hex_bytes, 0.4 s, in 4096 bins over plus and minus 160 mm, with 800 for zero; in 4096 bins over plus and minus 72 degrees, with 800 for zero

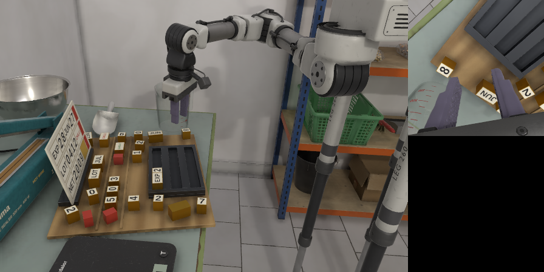R -57 403 872, -3 99 11, -46 8 -89, 38. Base. Camera 521, 2 47 88, 100 -3 0

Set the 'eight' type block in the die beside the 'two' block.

7705C7A218177BCC09A81800800800
